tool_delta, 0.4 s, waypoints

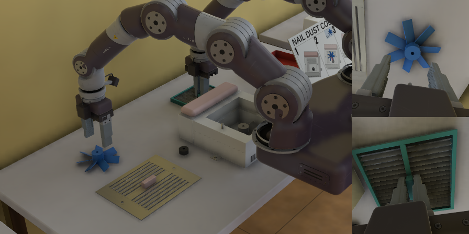R 45 895 1657, -1 100 0, -74 0 68, 13. L -246 845 1337, -1 100 0, -73 -1 68, 64. Base. Camera 924, -2 51 86, 100 4 0

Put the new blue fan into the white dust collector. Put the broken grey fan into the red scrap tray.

R501500497500500500521 L500500500 B500500500
